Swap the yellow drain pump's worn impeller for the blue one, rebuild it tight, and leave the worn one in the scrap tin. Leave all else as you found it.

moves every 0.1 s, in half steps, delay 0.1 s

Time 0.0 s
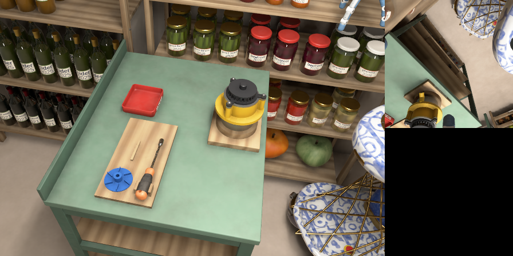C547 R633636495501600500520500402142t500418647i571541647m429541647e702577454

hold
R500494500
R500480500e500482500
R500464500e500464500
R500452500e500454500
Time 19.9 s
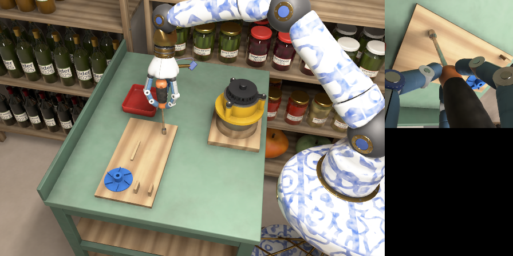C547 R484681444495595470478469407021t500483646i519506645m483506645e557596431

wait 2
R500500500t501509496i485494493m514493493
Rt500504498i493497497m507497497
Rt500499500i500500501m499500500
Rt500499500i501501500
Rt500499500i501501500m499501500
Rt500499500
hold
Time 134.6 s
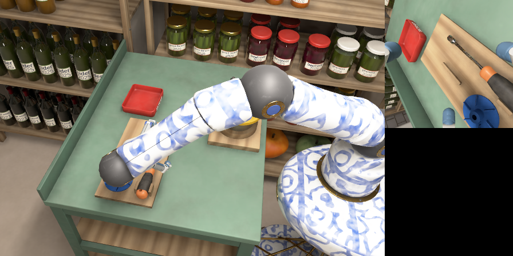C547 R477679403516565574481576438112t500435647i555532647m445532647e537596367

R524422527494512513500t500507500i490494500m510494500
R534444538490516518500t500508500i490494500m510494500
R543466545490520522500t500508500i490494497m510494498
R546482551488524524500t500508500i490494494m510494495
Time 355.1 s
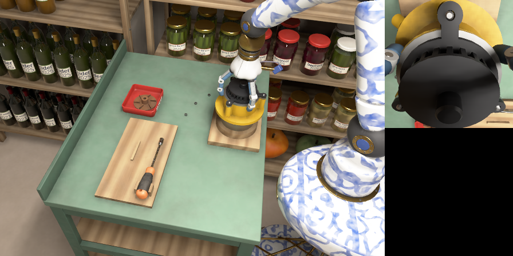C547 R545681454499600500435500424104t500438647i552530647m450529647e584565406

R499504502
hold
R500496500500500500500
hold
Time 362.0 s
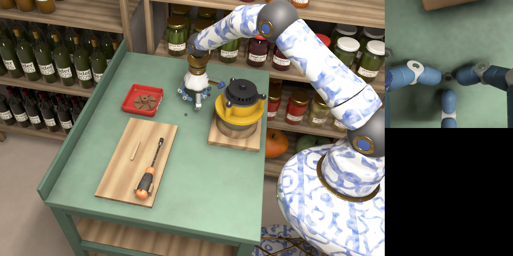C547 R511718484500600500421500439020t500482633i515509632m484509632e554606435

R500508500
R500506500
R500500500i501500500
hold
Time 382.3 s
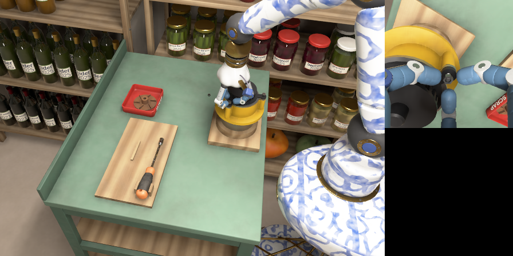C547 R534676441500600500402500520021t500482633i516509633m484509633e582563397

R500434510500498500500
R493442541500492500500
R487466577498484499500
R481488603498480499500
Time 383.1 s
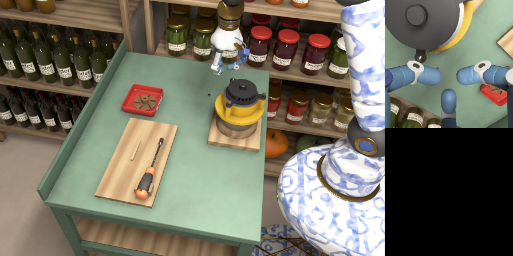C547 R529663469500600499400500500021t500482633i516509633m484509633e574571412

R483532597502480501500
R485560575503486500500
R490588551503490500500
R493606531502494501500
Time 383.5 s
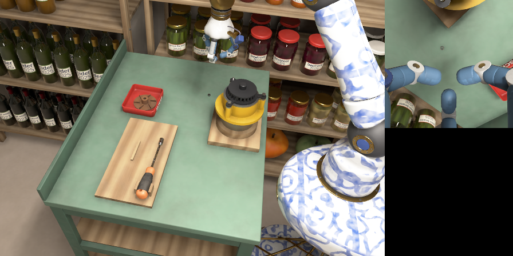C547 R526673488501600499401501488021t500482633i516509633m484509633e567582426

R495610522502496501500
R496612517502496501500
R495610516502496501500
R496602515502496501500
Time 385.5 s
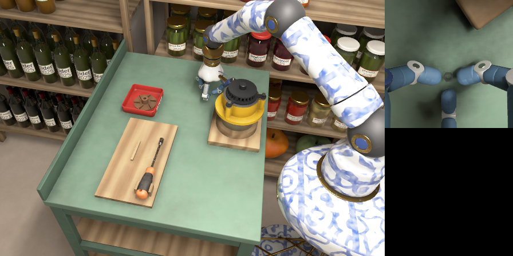C547 R524718496500600500402500482021t500482633i516509633m484509633e559606441

R500506500
R500506500
R500506500
R500500500t500499500
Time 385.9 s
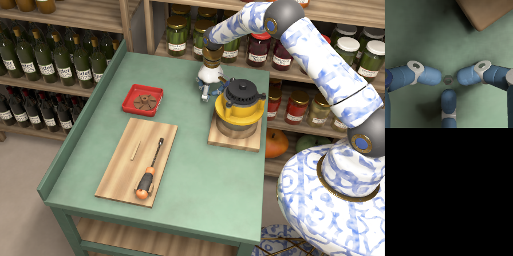C547 R524719496500600500402500482021t500482632i516509633m484509633e559607441

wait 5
Rt500503500i498499500m502499500
Rt500505500i496498500m504498500
hold
Rt500504500i496498500m504498500
R501502498t500504500i496498500m504497500
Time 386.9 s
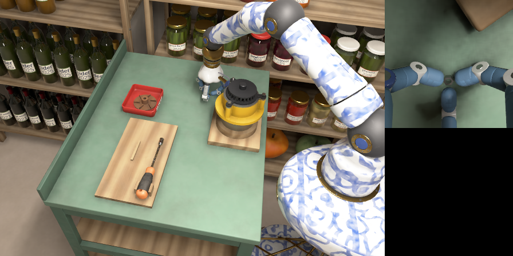C547 R524719496500600500402500482013t500486632i513507632m487507633e559607441

Rt500504500i496498500m504497500
R500502500t500504500i496497500m504498500
Rt500499500i500499500m501500500
R500502500t500501499i497498498m503499498
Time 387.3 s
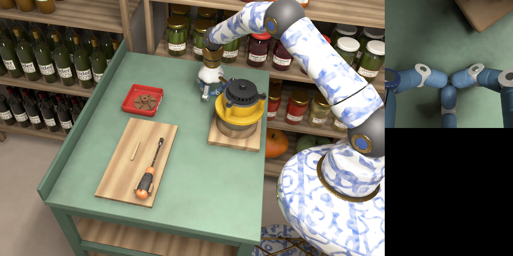C547 R524719495500600500402500482006t500490633i510506633m491505633e559607441

Rt500502497i496498496m504498496
Rt500503498i496498497m504498497
hold
Rt500503499
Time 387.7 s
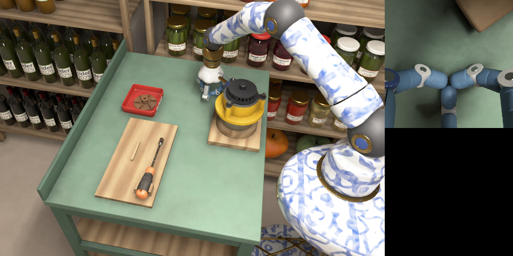C547 R524719495500600500402500482005t500489632i509505632m491505632e559607441

Ri496498498
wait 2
R500498500
R500496500
R500492500
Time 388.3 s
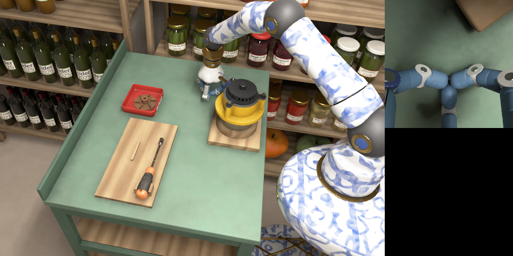C547 R524719495500600500402500482005t500490632i509506632m491505632e559607441

R500486500
R500476500
R501462498500502500500
R502430494
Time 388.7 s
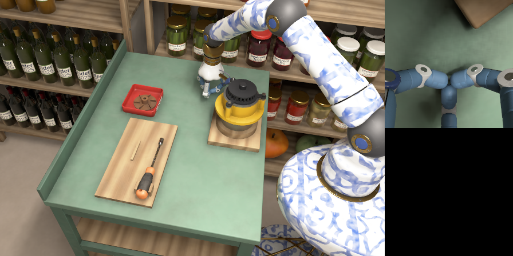C547 R524714495500600500402500482005t500490632i509506632m491505632e560603440

R506402489500504500500
R509388486500506500500
R510382485500508500500
R511380483498506499500
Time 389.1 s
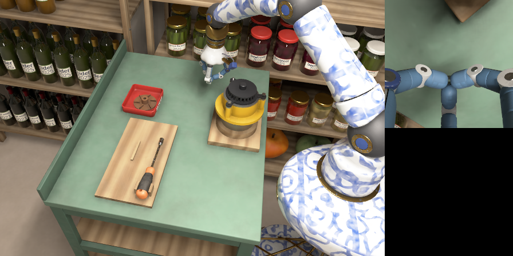C547 R526692493499600501401499486005t500490632i509506632m491505632e565590432

R512382482498508499500
R517388473498512499500
R526400459498518499500
R538432438498526499500
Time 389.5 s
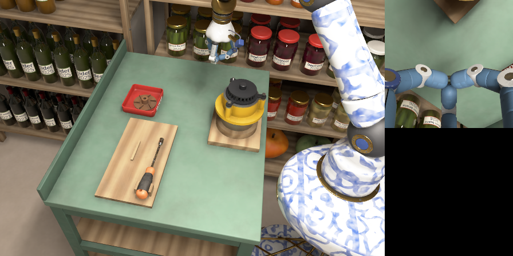C547 R529668487500600501400500495005t500490632i509506632m491505632e572577422

R547468420498534499500m503497498
R546504421498534499500
R539526436498528499500
R523534462498516499500
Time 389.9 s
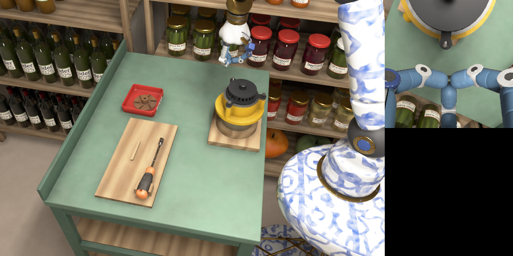C547 R538667471500600501402500518005t500490632i509505632m491505632e579568410

R510530485
R503518497498502499500
hold
hold
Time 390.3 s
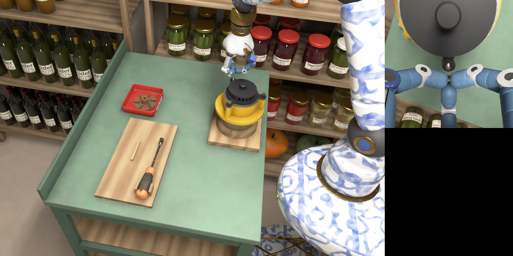C547 R540671469500600500402500521005t500490632i509505632m491505632e579568410

hold
R500504500
R500508500
R500510500
R500510500
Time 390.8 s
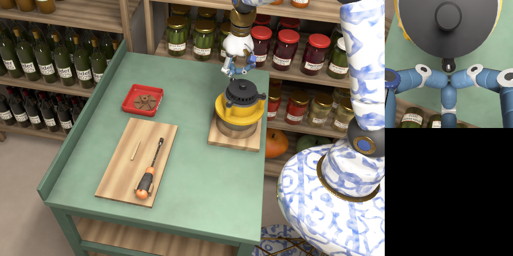C547 R540672469500600500402500521005t500490632i509505632m491505632e578568411

R500510500
R500512500
R500512500
R500512500
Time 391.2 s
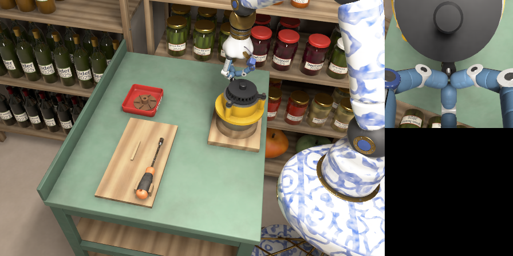C547 R540674469500600500402500521005t500490632i509505632m491505632e577569411

R500510500
R500506500
R500506500
R500506500
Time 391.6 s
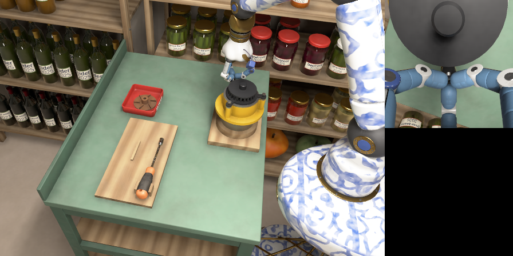C547 R540676469500600500402500521005t500490632i509505632m491505632e577569412

R498506499
R498506499
R500500500
hold
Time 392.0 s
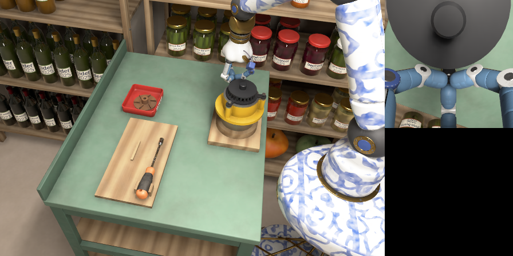C547 R540677469500600500402500521005t500489632i509505632m491505632e577569412

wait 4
R498500499t500502499i498498499m502498499
Rt500501500i499500500m500499500
Rt500499500i501500500m499500500
Rt500498500i502501500m499501500
Rt500497500i503502500m498502500
Rt500497500i503502500m497502500
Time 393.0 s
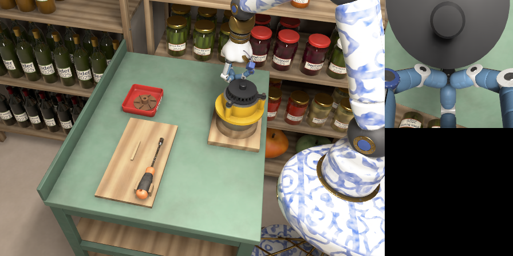C547 R540677469500600500402500521007t500488632i510506632m490505632e577569412

Rt500494500i505503500m494504500
Ri505503500
hold
hold
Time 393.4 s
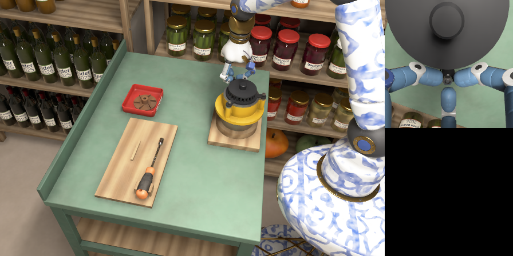C547 R540677469500600500402500521019t500482632i514509632m485508632e577569412

R500496500
R500484500
R500472500
R500464500
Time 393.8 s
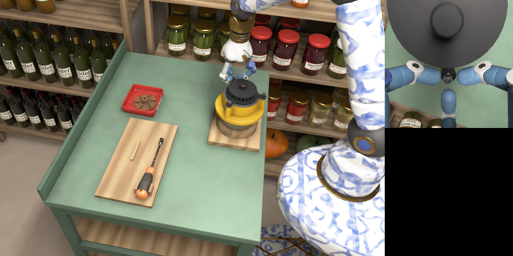C547 R540675469500600500402500521021t500482632i516509632m484509632e578569411

R500466500
R500480500
R502494501
hold
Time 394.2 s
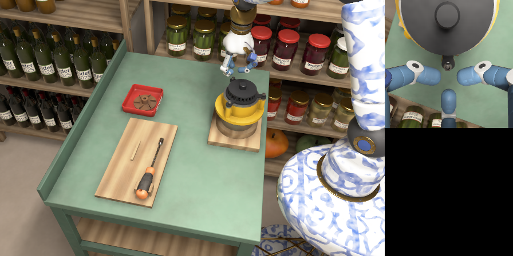C547 R540669469500600500402500521021t500482632i516509632m484509632e579568410

R500500500
Rt500499501i501500501m499501501
Rt500490508i509505508m491505508
Rt500471515i528516516m472516516
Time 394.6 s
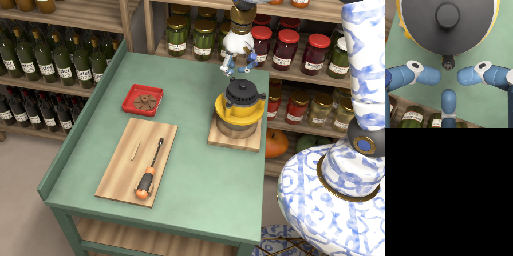C547 R540669469500600500402500521025t500479635i518510634m482510634e579568410

Rt500454515i545526515m455526515
Rt500449507i545526507m455526507
Rt500463500i531518499m469518499
Rt500481497
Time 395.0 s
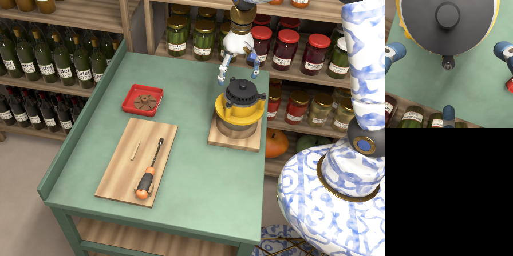C547 R540669469500600500402500521135t500425649i566538649m434538649e579568410

Rm495503498
Rt500498499i502501499
R500494500t500506499i498499499m502499499
R498476499502498501500t500512500i492496500m508496500
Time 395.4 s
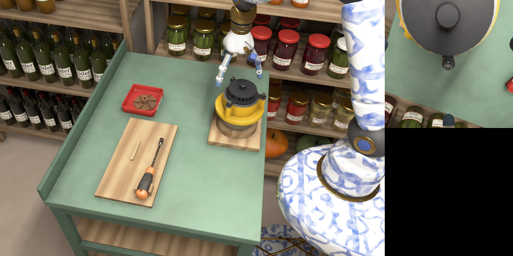C547 R540669469500600500402500521142t500420647i570540647m430540647e579567410

R492458491503494500500t500512500i490494500m510495500
R477442474510484498500t500509500i490494500m509495500
R460444457514474496500t500506499i491495499m509495499
R447466442519464492500t500505499i491495499m509495499
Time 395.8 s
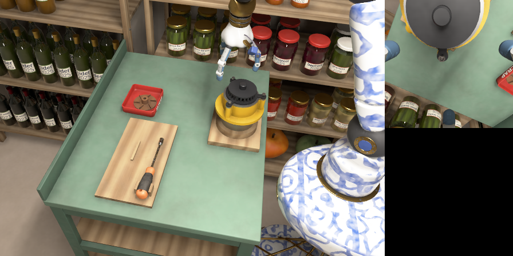C547 R535659465501600506400500510118t500433647i557533647m442534647e582564403

R441490436520460491500t500505500i490494500m509495500
R438498434522460489500t500506500i489494500m510494500
R439500432521460486500t500507500i489494500m510494500
R439500432520460485500t500508500i490494500m510494500
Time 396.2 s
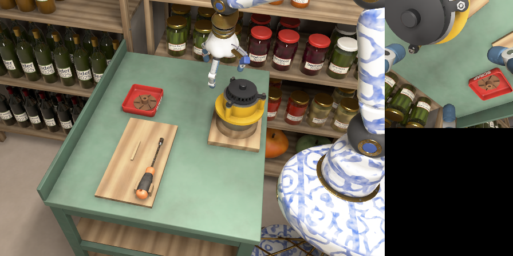C547 R523657451505597523402510481095t500440646i545526646m453527647e581563395

R439500432521460484500t500508500i490494500m510494500
R438500434519462482500t500508500i496497500m504497500
R439502432519462480500t500508500i496497500m504497500
R438502434519462480500t500509500m504498500
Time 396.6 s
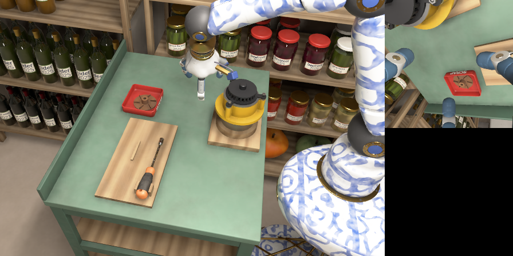C547 R510657438509592539414527457076t500450646i538522647m461522647e574564390

R439502435520464478500t500501500i497499500m503498500
R441500434519464477500t500504500i492496499m508496499
R441502434519464474500t500503500i499500500m501499500
R441502434517466473500t500503500i498499500m502499500
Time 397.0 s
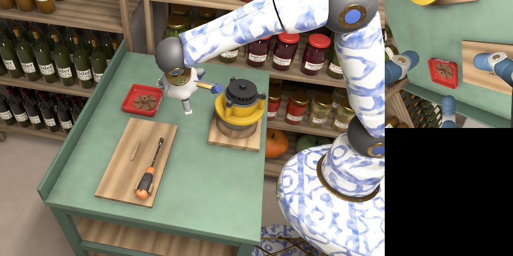C547 R497657424512583554435547441064t500456647i532519646m467519646e563570385

R439502435518468471500t500503500i503502500m498501500
R439504435517468470500i502501500
R442514438517470470500t500502500
R449540446514474473500
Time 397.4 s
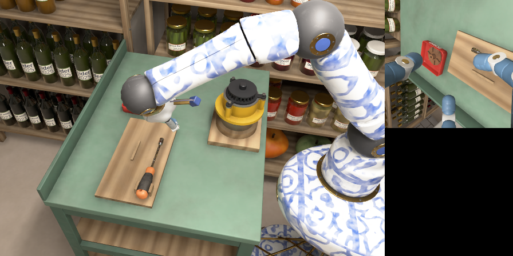C547 R484658411515573567462567436066t500458647i535520646m465520646e549580377

R457568455513478477500
R471592469508486484500
R481606479505490491500
R486612486503494493500
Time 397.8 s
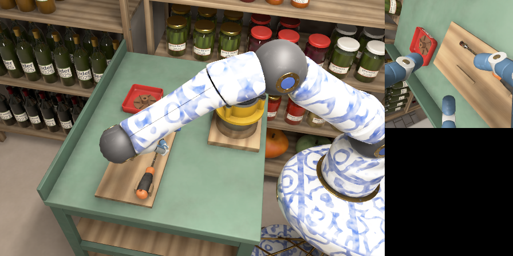C547 R477676403516566573479575437066t500459647i535520646m465520646e537595371

R487608487503494493500
R487600487502494494500
R490582490501494496500
R494556495
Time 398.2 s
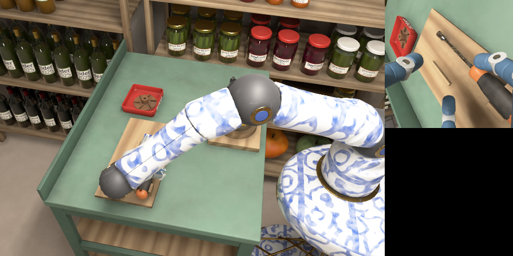C547 R475696401517563576485578439066t500459647i535520646m465520646e529610368

R497532497500498500500
R498512499
hold
hold
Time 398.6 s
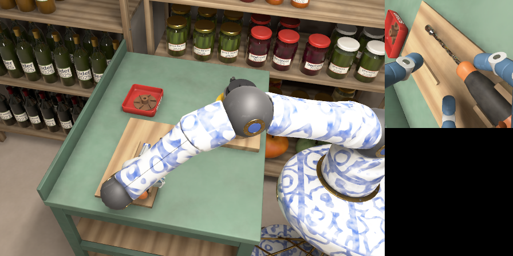C547 R474701400516563576486578439066t500459647i535520646m465520646e528613367

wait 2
R502514501t500504500i497498500m503498500
R502530504t500505500i496498500m504498500
R500534503501500498500t500505500i496498500m504498500
R500530500t500505500i496498500m504498500
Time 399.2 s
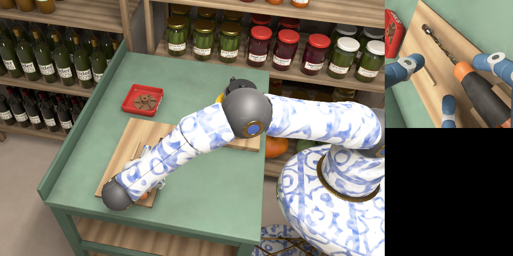C547 R475705401517563576486578439059t500462647i533519646m467519646e527616367

R500524500t500505500i496498500m504498500
R500516500t500505500i496498500m504498500
R500510500t500505500i496498500m504498500
R500508500t500505500i496498500m504498500
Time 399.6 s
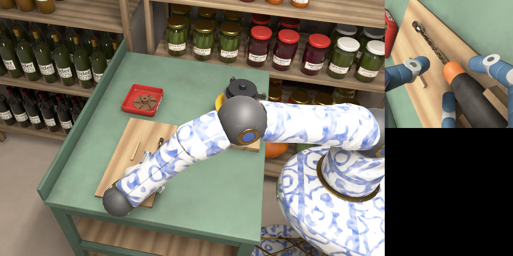C547 R475709401517563576486578439049t500468647i528517646m472517646e526619366

R500506500t500505500i496498500m504498500
R500506500t500505500i496498500m504498500
R500506500t500505500i496498500m504498500
R500506500t500505500m504498500
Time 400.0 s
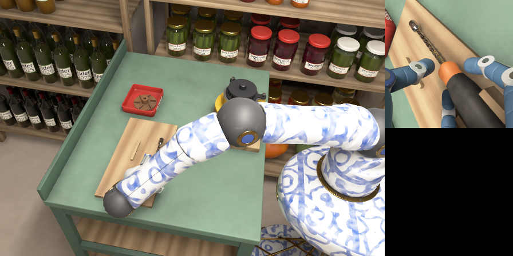C547 R475710401517563576486578439037t500474647i524512646m476513646e526620366

R500506500t500505500i496499501m504499501
Rt500505500i496500501m504499501
R502504501t500505500i496500501m504499501
Rt500501500i495500500m505499500
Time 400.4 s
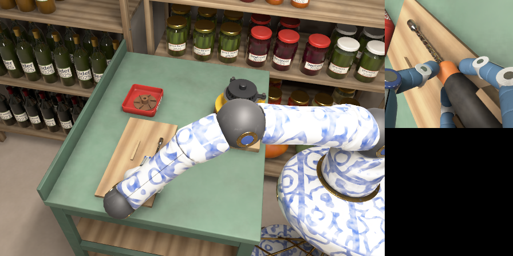C547 R474711401517563576486578439027t500480647i520509646m480510647e526620366

Ri495499500m506499500
Rt500503499i497500499m504499499
Rt500509496i491497496m510496495
Rt500514494i485494492m515493492
Rt500515493i483492491m517492490
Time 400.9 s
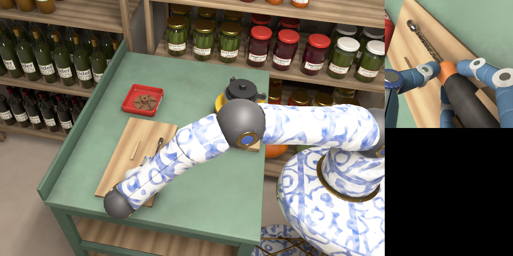C547 R475711401517563576486578439022t500482646i518508646m483508646e526621366

Rt500514494m516492491
R500500500i484492492
R500484500497500500500
R502462504494500501500
R505438517482500503500
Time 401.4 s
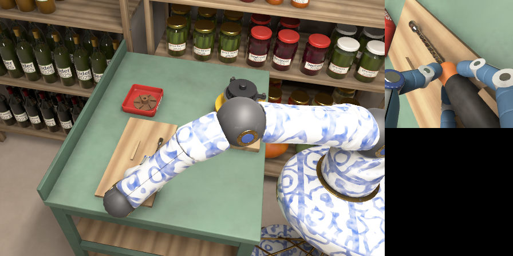C547 R475708401516564575486577438021t500483646i518509646m483509646e527617367

R507424529469500506500
R510424539460500508500
R510428544456500510500t500510495i483491491m516491491
R509434546453500511500
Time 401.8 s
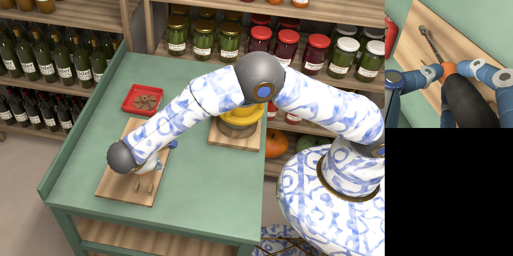C547 R476693408512582556482557420020t500485645i518508646m483509646e536596382

R511440547451500509500
R511448547448500510500
R511456550447500511500
R511466553446500513500
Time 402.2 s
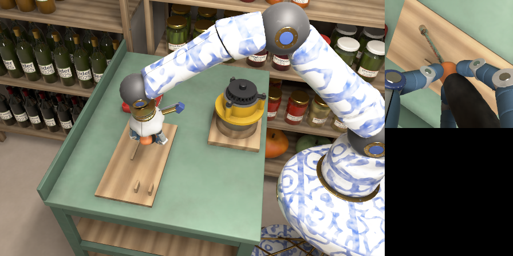C547 R478683417505597522479522405020t500484646i518508646m483509646e548584400

R511476553444500511500e546502605
R510482552443500513500e542520607
R510486552443500513500
R511488547447500511500
